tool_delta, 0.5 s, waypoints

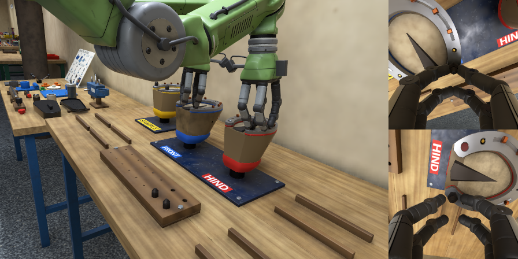R 157 178 577, 8 99 -7, 63 0 77, 21, tips 18 -18 147, 18 18 146, -18 16 146, -18 -16 146. L -3 182 746, -11 99 -2, 16 0 -99, 7, tips 18 12 145, 18 -11 145, -18 -4 142, -18 6 143. Base. Camera 346, 2 33 94, 100 -6 0

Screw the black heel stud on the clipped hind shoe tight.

R509515498485500371501t500500500i500500500m500503501r500498501 L510485499515500626493t500477488i500532480m500526483r500474483 B499500500
